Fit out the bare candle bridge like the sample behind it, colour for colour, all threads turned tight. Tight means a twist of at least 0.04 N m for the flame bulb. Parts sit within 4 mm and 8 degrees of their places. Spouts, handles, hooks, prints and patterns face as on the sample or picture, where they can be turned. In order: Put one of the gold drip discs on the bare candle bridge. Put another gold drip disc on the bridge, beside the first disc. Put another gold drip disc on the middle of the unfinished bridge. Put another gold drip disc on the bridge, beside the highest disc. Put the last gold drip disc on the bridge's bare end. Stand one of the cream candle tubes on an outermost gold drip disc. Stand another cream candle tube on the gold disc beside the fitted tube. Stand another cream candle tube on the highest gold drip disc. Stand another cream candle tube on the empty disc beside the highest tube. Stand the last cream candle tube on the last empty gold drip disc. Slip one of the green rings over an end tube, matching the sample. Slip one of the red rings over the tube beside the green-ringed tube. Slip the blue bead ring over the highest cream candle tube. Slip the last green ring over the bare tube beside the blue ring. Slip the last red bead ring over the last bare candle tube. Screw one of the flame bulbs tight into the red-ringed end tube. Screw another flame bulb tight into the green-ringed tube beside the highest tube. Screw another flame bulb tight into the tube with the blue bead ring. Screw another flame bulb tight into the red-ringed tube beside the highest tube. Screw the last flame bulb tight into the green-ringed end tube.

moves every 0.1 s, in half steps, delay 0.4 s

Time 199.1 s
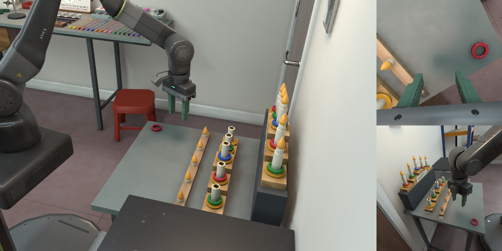C533 R492647490500600500428500570051e426523484

R473520517
hold
R497500499
hold
R498502501
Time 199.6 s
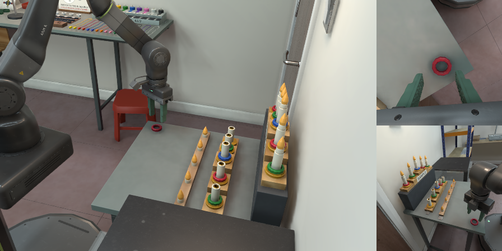C533 R478656500500600500428500569051e422523490

R498526501
R499550498
R499550498
R498534501
R498516501
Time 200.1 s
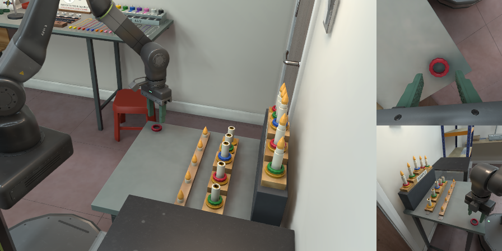C533 R477657501500600500428500569051e423524491

R497504499
hold
hold
R500498500500500500485
hold
